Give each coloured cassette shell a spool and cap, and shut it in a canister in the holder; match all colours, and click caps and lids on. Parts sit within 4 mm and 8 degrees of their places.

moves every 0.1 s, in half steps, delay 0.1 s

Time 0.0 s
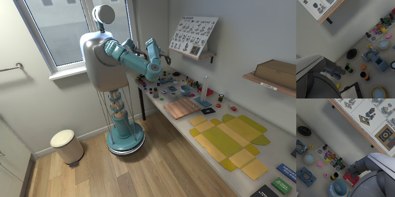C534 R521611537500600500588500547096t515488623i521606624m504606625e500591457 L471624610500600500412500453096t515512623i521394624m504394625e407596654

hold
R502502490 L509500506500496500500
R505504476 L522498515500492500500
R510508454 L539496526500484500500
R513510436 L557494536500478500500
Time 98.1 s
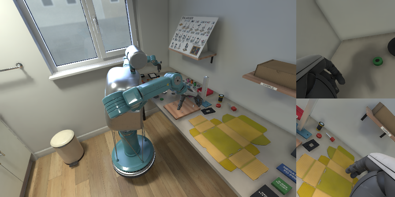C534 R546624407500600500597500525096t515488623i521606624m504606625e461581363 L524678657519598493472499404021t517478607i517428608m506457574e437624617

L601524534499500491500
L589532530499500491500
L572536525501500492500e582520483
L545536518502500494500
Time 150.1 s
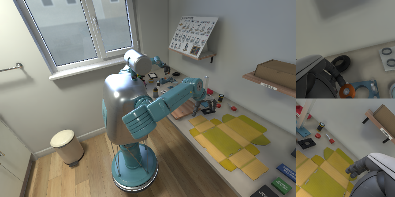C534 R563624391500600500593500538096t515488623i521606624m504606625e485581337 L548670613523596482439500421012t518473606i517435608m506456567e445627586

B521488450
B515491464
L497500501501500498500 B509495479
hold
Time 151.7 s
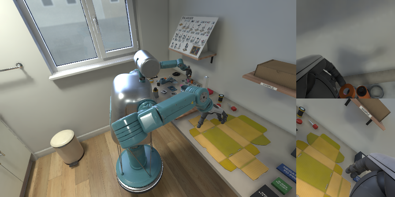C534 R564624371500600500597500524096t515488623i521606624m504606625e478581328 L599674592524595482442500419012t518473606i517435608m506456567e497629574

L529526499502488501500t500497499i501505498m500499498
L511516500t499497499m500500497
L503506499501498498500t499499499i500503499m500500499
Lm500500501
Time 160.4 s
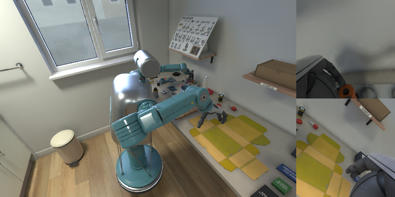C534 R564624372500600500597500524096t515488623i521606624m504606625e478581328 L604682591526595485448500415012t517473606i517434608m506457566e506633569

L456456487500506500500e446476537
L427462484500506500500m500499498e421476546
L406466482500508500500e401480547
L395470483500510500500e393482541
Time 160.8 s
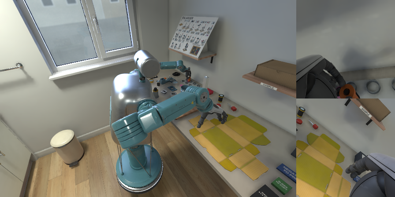C534 R564624371500600500597500524096t515488623i521606624m504606625e478581328 L593674589525595484445501417012t517472606i517434608m506456564e496629575

L389476486499510502500
L390480490497510501500
L387482496497510501500
L386484499499510502500
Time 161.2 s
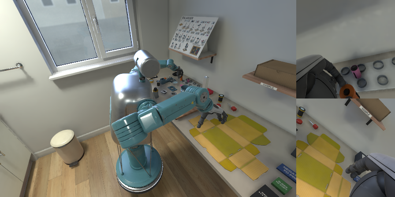C534 R564624371500600500597500524096t515488623i521606624m504606625e478581328 L566669586524595482439501421013t517472606i517434608m506456563e466625583

L386486504499510502500
L387486508499510502500
L387488513499510502500
L387490517497510501500e389478464
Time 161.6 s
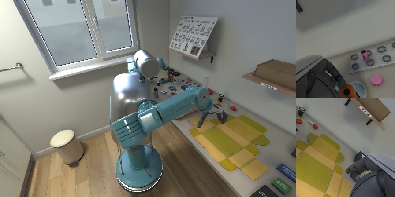C534 R564624371500600500597500524096t515488623i521606624m504606625e478581328 L545666587523596481434501425013t517472606i517434608m506456563e447621582

L389490520498510499500e393484455
L389492524500510500500e396488447
L389492529499510502500
L391494534499510502500
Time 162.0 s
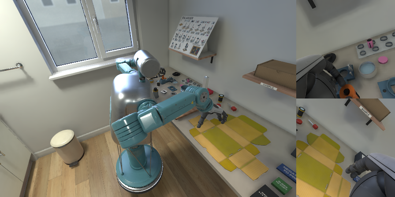C534 R563624371500600500597500524096t515488623i521606624m504606625e478581328 L518664593521595479428501431013t517472606i517434608m506456563e419616569

L394496537500510500500
L396498540500510500500e442508446
L396498544499510502500e455522456
L398500550499510502500e467528465
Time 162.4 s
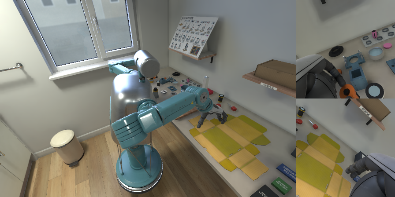C534 R564624371500600500597500524096t515488623i521606624m504606625e478581328 L498663600520595478424501435013t517472606i517434608m506456563e409616560

L399502552500510500500
L402506555502510501500
L407508560501510503500
L419512558499508502500
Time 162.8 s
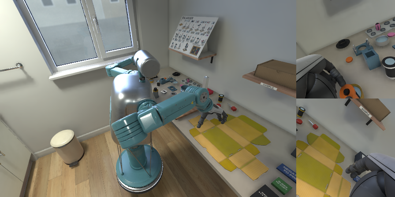C534 R564624371500600500597500524096t515488623i521606624m504606625e478581328 L477664611519595477420501440013t517472606i517434608m506456563e403621554

L432516552499508502500
L453518537
L473518524502504501500
L489512511
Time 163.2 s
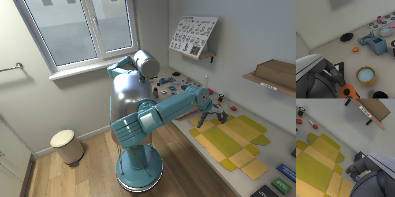C534 R564624372500600500597500524096t515488623i521606624m504606625e478581328 L464667621517595475417500444013t517472606i517434608m506456563e405625557

hold
L500500500
hold
hold
L496502500501498503500
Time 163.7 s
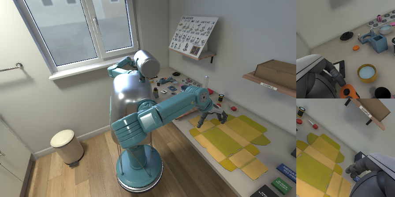C534 R564624371500600500597500524096t515488623i521606624m504606625e478581328 L463668622517595475417500445013t517472606i517434608m506456563e406626557

L491506501
L491510501
L496514500
L500516500
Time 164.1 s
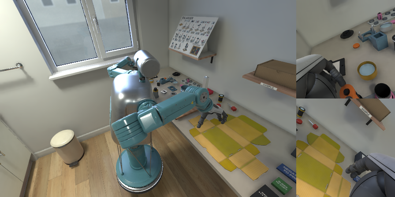C534 R564624371500600500597500524096t515488623i521606624m504606625e478581328 L462670622516596476417500444013t517472606i517434608m506456563e405626557

L502518501
L502522501
L502526501
L502528501
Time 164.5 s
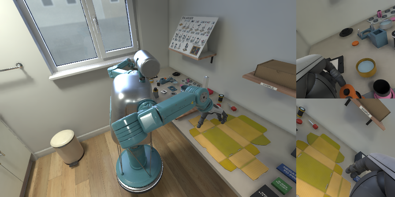C534 R564624371500600500597500524096t515488623i521606624m504606625e478581328 L462675622516596476417500444013t517472606i517434608m506456563e405628557

L504528501
L504522500
L503516499
L500508500
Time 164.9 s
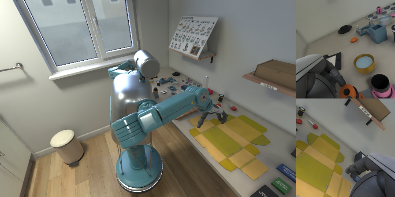C534 R564624371500600500597500524096t515488623i521606624m504606625e478581328 L463680622516596476417500444012t517472606i517434608m506456563e406630557

L500504500
hold
hold
hold
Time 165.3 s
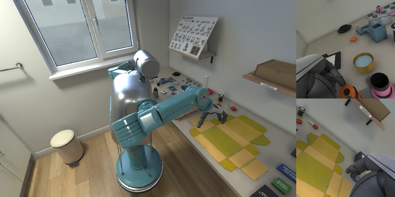C534 R564624371500600500597500524096t515488623i521606624m504606625e478581328 L463680622516596476417500444012t517472606i517434608m506456563e406630557

Lt500496499i501505498
L500502500t500499500i500501500
Lt500501500i500499500
L500500500t500502500i500498500
L500498500t500503500i500497500
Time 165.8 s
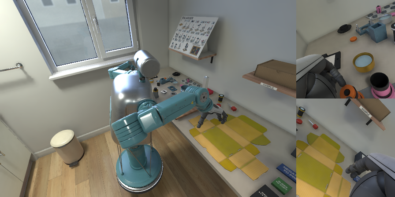C534 R564624371500600500597500524096t515488623i521606624m504606625e478581328 L463681622516596476417500444014t517473606i517433608m506456563e406630557

L500494500t500504500i500496500m500500502
L500482500t500502500m500501506
L504472501m500500506
L525476503502502501500m500500506
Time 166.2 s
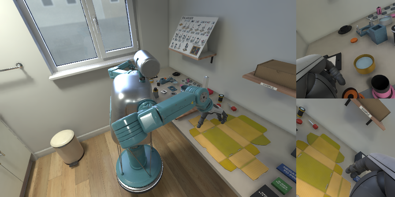C534 R564624371500600500597500524096t515488623i521606624m504606625e478581328 L463678622516596476417500444019t517477607i517430608m506456567e406629557

L548484509505502504500t499503500i499498500m500500505
L574492515507502505500t499505500i499496500m500500504
L591498515509502506500
L601504517510504506500
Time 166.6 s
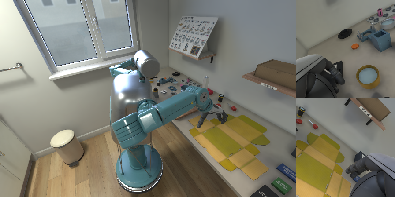C534 R564624371500600500597500524096t515488623i521606624m504606625e478581328 L475675624513597479416500445024t516480607i516427608m506456573e409626561

L607508519510504506500i500499499m500500501
L607510519510504506500
L607512519511504504500e570498545
L605516518513502505500e575500543
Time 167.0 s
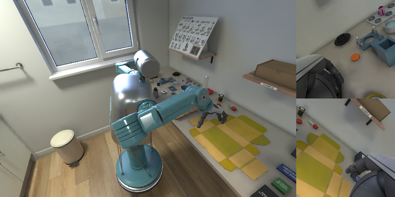C534 R564624371500600500597500524096t515488623i521606624m504606625e478581328 L497677628508599486415499448026t516481607i516425607m506456574e421623571

L605518518513502505500
L603524518512504507500
L600526519510504506500
L588530516511502504500
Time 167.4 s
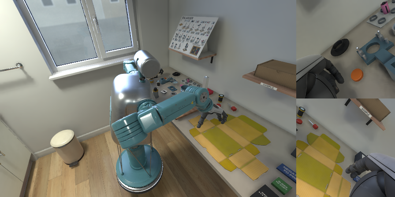C534 R564624371500600500597500524096t515488623i521606624m504606625e478581328 L519681633503600494413499450026t516481607i516425607m506456574e439623579

L571534511509502504500
L546532508507502503500
L524526505
L509516504
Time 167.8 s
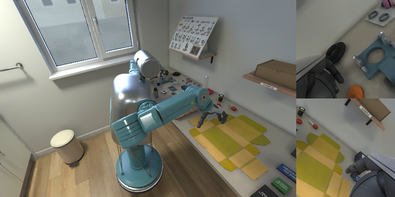C534 R564624371500600500597500524096t515488623i521606624m504606625e478581328 L533688635500600500413500451026t516481607i516425607m506456574e454624583

L502506501502500501500
hold
hold
hold
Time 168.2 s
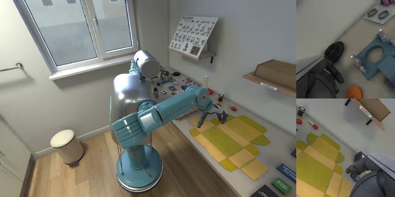C534 R564624371500600500597500524096t515488623i521606624m504606625e478581328 L533689635499600500413500451026t516481607i516425607m506456574e456624583

hold
hold
L500498500
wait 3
L500508500
L500518500499502497500
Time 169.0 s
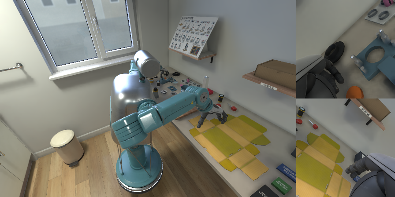C534 R564624371500600500597500524096t515488623i521606624m504606625e478581328 L533689635499600500413500451026t516481607i516425607m506456574e456624583

L500526500
L500526500t500497500i500502500
L500522500t500495500i500505501
L500516500
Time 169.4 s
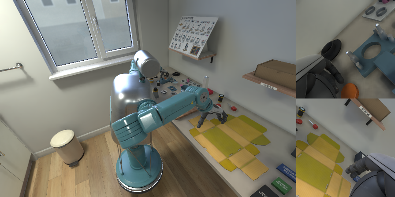C534 R564624371500600500597500524096t515488623i521606624m504606625e478581328 L533694635501600500412500452025t516481607i516425607m506456574e457625583

Li501505500
L500504500i501505500
Lt500502499i500502499
Lt500499499i500503499m500500497
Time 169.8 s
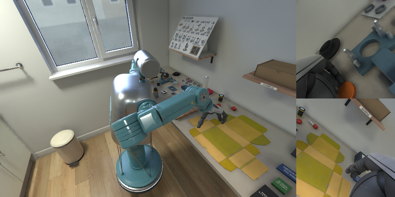C534 R564624371500600500597500524096t515488623i521606624m504606625e478581328 L533695635501600500412501452019t516477607i517431608m506456574e458626583

Lt500496499i500504499
Lm500500497
L498500499t501495499i501506499m500500497
L498488499t501495499m500500497
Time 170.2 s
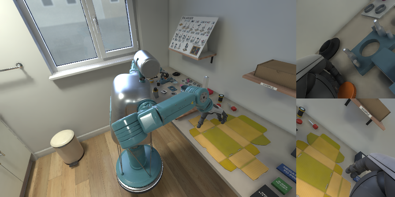C534 R564624371500600500597500524096t515488623i521606624m504606625e478581328 L533696635501600500412501452018t516477606i517431607m506456571e458626583

L492472499500502500500m500500497
L472456495500504500500m500500497
L450452491500508500500
L428456486500510500500t500495498m500500497
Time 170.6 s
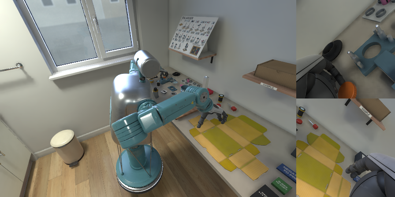C534 R564624371500600500597500524096t515488623i521606624m504606625e478581328 L531690635501600500412500453018t517477607i517431608m506456568e453624583

L413462485500510500500
L403470483500510500500i501507498m500500497e412500473
L402476482497510501500e417504466
L402482480497510501500e424508465
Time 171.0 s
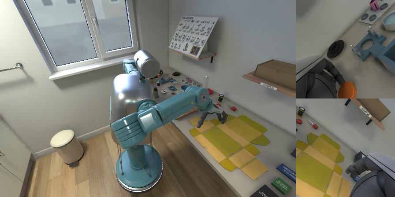C534 R564624371500600500597500524096t515488623i521606624m504606625e478581328 L510681631501600501408501461018t517476607i517431608m506456564e431623577

L402484482500510500500
L400488481500510500500
L402490482497510501500
L402490482497510501500
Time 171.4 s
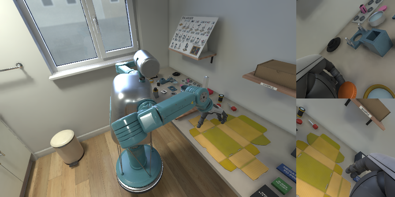C534 R563624371500600500597500524096t515488623i521606624m504606625e478581328 L492678628501600501406501467018t517476607i517431608m506456563e420624570

L403492483500510500500
L413494485500510500500
L427496488497508501500
L447498492
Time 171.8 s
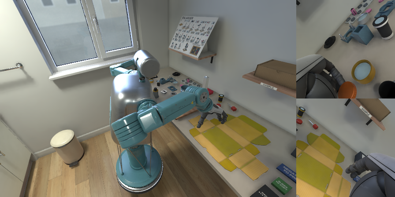C534 R563624371500600500597500524096t515488623i521606624m504606625e478581328 L472677624501600501404501474018t517476607i517431608m506456563e409625561

L465498495500504500500
L482498497
hold
hold
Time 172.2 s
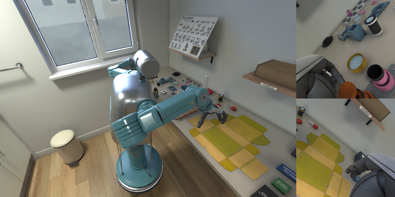C534 R564624371500600500597500524096t515488623i521606624m504606625e478581328 L463676623501600500403501477018t517476607i517431608m506456563e406626558

hold
L500512500499498502500
L500522500
L500524500
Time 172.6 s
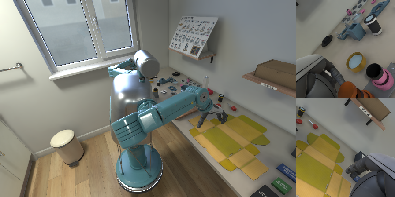C534 R564624371500600500597500524096t515488623i521606624m504606625e478581328 L463678623500600500403500476018t517476607i517431608m506456563e406626558

L500520500
L500516500
L500512500
L500508500
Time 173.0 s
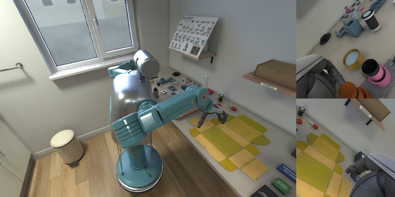C534 R564624371500600500597500524096t515488623i521606624m504606625e478581328 L463682623500600500403500476018t517476607i517431608m506456563e406627558

L500508500
hold
hold
hold
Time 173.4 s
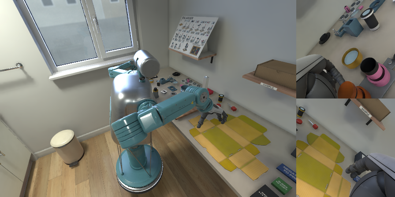C534 R564624371500600500597500524096t515488623i521606624m504606625e478581328 L463683623500600500403500476018t517476606i517431608m506456563e406628558

L500500500t500497499i501505498m500499500
Lt500499500i500501500m500499500
Lt500501500i500499500m500501500
L500500500t500502500i500499500m500501500
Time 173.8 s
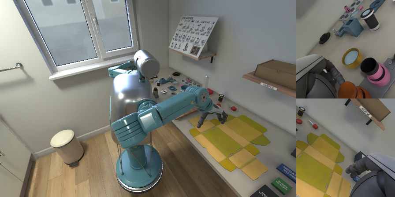C534 R564624371500600500597500524096t515488623i521606624m504606625e478581328 L463683623500600500403500476018t517476607i517431608m506455563e406628558

Lt500503500i500498500
L500498500t500503500i500498500
L500490500i499498500
L499482497t499500500i499498500m500500504e497500497
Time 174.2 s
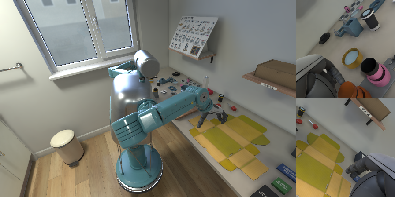C534 R564624371500600500597500524096t515488623i521606624m504606625e478581328 L463682623500600500403500476023t517480607i517428608m506456563e406627558

L499484497m500500506
L500490500t500497500i501504500m500500510
Lt501495500i501506500
L500502500t501495500
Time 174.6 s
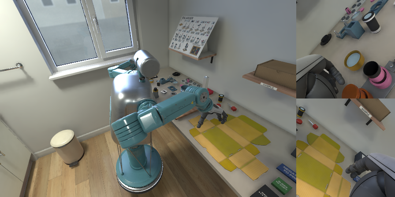C534 R564624371500600500597500524096t515488623i521606624m504606625e478581328 L463679623500600500403500476020t517478607i517429608m506457571e406627557

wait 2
Lt500498500
Lt499500499i500503499
Lt500500499i500501500
Lt500499500
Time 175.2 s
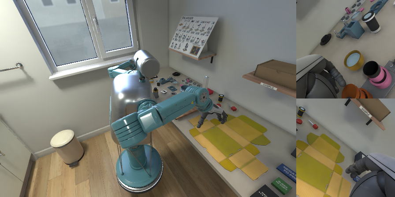C534 R564624371500600500597500524096t515488623i521606624m504606625e478581328 L463680623500600500403500476013t517474606i517434608m506456574e406627557

L500502500i500499500
L500506500
L498510499
L498518499
L496526500
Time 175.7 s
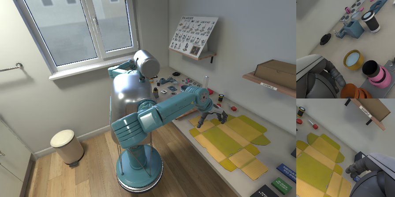C534 R564624371500600500597500524096t515488623i521606624m504606625e478581328 L463681622500600500403500476012t517472606i517434607m506456574e406628557

L496532500
L496538500t501501501
L494538500t501500502
Lt501498501i500502501m500500498
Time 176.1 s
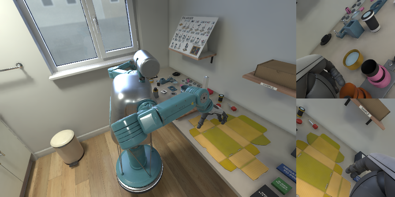C534 R564624371500600500597500524096t515488623i521606624m504606625e478581328 L463682622501600501403501476012t517472604i518433605m506456574e406629557

Lt501495501i500505501m500500497
Lt502493500i501507500m500500497
Lm500500497
Lt501495501i500504501m500500497
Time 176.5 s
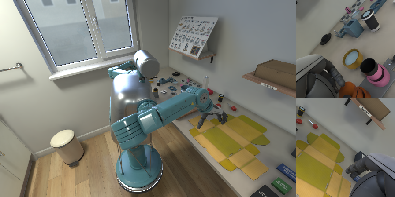C534 R563624371500600500597500524096t515488623i521606624m504606625e478581328 L463682622501600501403502476009t517470602i518436604m506456571e406629557

L497520501t501499503i500500503m500500497
L498498499t500502504i499499504m500500497
L498486499t500504504i499498504m500500497
L498486499t500505503i499497503m500500497
